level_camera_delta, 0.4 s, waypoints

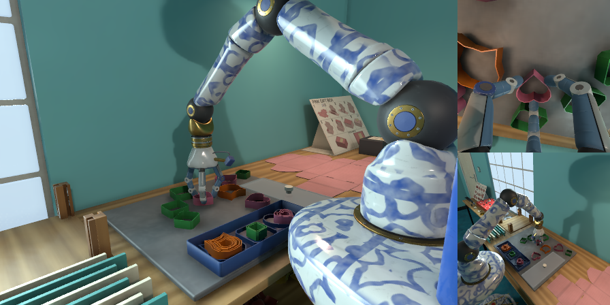R -80 319 816, 0 100 0, -86 0 -50, 41, tips 0 -29 146, 25 14 146, -25 14 147. Base. Camera 354, -1 23 97, 100 3 0

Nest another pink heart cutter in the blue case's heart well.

R509462494500501500485t500507498i491495497m510494497
